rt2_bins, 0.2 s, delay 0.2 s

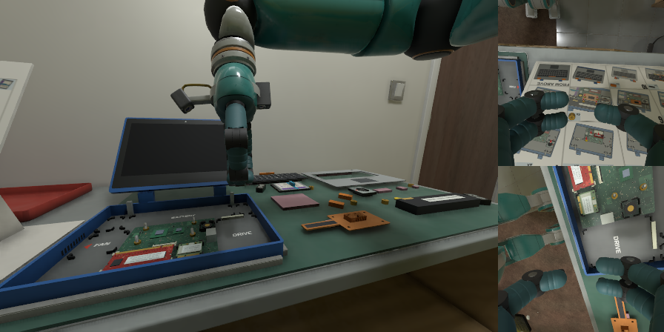R 387 -64 102, -27 1 -96, 94 -21 -26, 28, tips 0 -23 130, 12 22 131, -12 22 131. L 371 342 248, 0 1 -100, 1 100 1, 24, tips 0 22 129, 12 -20 131, -12 -20 130. Base. Camera 188 -24 164, 95 -25 -18, -25 -97 0

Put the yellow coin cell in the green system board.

0 134 98 151 122 124 106 199 128 128 128 128 128 128 128 128 128 128 128 128 128 128 128 206 128 128 128 128 128 128 128 128 128 128 128 128
